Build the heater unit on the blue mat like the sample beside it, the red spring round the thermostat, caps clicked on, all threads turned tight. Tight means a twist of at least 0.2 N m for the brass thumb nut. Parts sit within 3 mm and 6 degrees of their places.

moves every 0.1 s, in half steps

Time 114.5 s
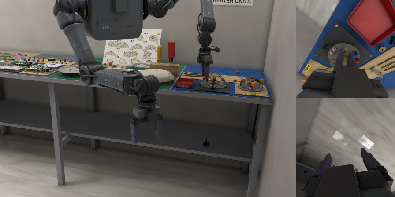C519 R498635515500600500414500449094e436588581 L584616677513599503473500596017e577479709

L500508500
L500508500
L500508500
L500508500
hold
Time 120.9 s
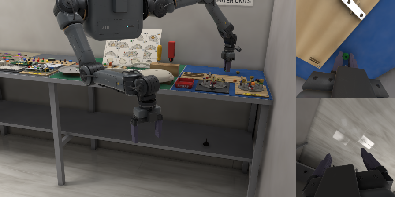C519 R498635515500600500414500449094e436588581 L632625748500600500474500597021e580503721

L461482388
L461484388
L463482388
L463482388
L464482386
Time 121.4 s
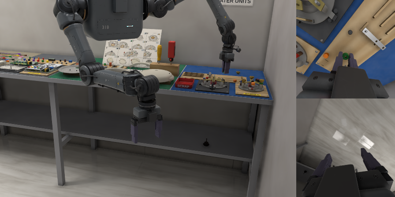C519 R498635515500600500414500449094e436588581 L622620717500600501474499597021e577487716

L463482388
L463482388
L463484390
L465482392
L465484396e507498482
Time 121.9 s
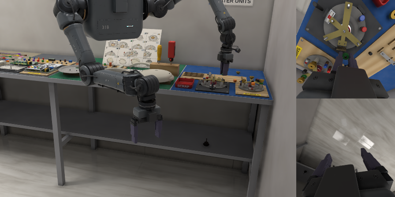C519 R498635515500600500414500449094e436588581 L612615689500600500474500597021e577482713

L470486410
L477488429
L484492449
L488496467
L495498484
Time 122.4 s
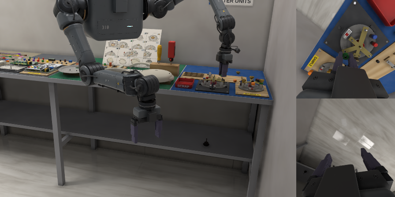C519 R498635515500600500414500449094e436588581 L606612671500600500474499596021e579484709

hold
L500500500
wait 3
L500502500
L502506500
L502510500
